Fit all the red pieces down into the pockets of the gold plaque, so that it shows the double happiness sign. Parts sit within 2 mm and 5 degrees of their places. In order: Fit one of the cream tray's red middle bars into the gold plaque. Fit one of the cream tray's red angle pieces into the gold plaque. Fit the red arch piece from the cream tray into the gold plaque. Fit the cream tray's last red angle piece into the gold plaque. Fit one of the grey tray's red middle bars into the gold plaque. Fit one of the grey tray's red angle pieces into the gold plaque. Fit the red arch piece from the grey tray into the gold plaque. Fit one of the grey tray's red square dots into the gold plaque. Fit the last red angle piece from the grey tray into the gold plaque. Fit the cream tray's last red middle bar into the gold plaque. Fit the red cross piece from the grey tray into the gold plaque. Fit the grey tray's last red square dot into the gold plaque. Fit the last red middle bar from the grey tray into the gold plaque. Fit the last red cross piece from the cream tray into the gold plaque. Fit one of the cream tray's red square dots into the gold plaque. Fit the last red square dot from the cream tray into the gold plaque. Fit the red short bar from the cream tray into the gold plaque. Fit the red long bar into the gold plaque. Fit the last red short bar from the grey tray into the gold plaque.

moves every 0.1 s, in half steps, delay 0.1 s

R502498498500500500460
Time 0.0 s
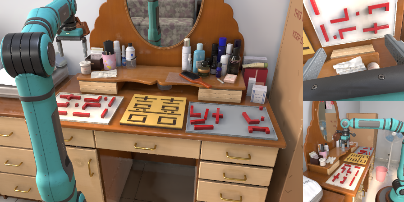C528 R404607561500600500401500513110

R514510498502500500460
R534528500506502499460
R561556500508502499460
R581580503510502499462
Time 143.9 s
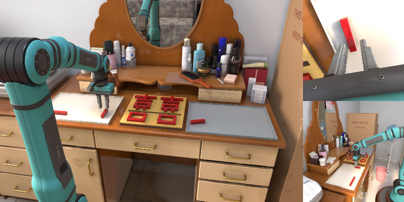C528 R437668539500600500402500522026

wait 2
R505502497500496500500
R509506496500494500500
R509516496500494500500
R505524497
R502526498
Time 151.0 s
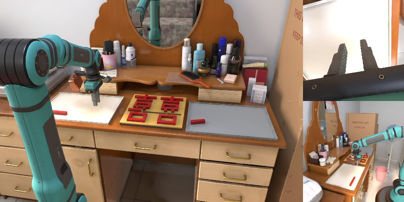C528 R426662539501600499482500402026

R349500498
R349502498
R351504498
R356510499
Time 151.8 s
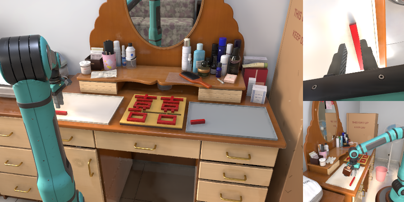C528 R381665539501600500482500402026

hold
hold
hold
hold
hold
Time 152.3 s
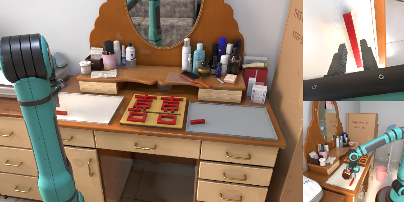C528 R377668539500600500482500402026

hold
R502498500
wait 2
R508500497
R511504494
R513514494500502500500
R507524495
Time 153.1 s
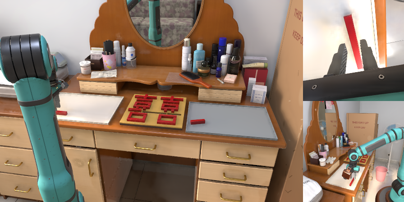C528 R378668539500600500482500402026

R504526497
R502522498
R502512498
hold
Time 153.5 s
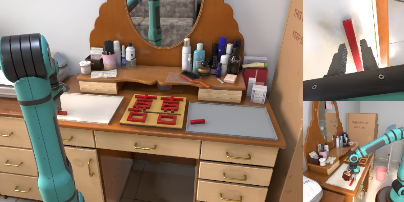C528 R379673539500600499481499402026

hold
R500498498502500502474
hold
hold
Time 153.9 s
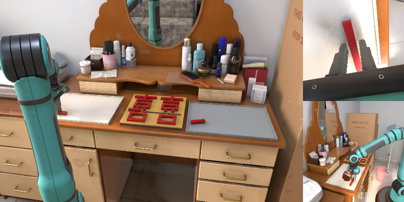C528 R379673539500600500481500402014

R500498500500500500500
hold
hold
R502498498
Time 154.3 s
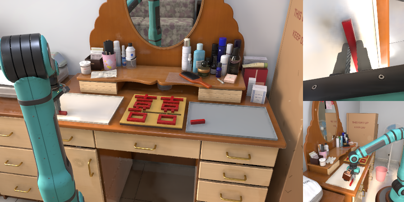C528 R379673539500600500481500402013

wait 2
R502476498
R506454499
R532436498
R564434496
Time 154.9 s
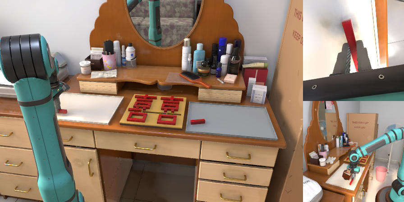C528 R379669539500600500481500402013

R600448493
R622464491
R635482493
R641492491
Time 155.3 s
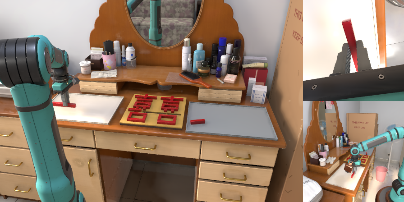C528 R394661538499600500481500402013

R643498493
R643498491
R643498493
R643498491
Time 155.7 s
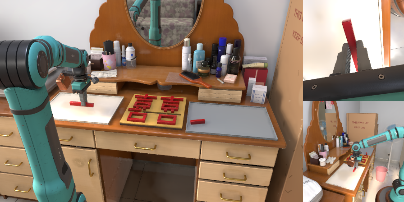C528 R417661537499600500481500402013

R645498492
R643498493
R643500493
R643500491
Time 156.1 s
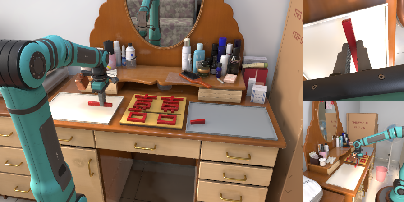C528 R440661536499600500481500402013

R643500491
R643498493
R643498493
R643500493
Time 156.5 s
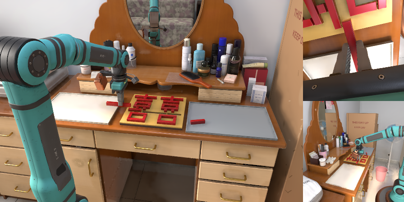C528 R463661535499600500481500402013

R643502493
R643502493
R639508492
R631514493
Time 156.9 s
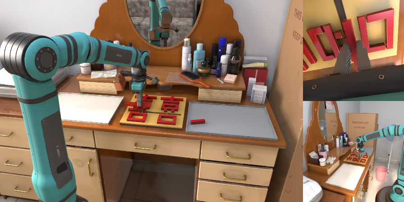C528 R486661534499600500481500402013

R605524494
R577526495
R544522496
hold
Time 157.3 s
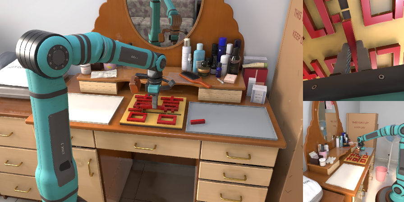C528 R502665533499600500481500402013

hold
R500498500
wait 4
R496496499
hold
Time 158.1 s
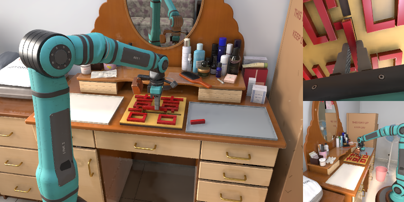C528 R504666533500600500481500402013

hold
hold
hold
R498508498
R498518500
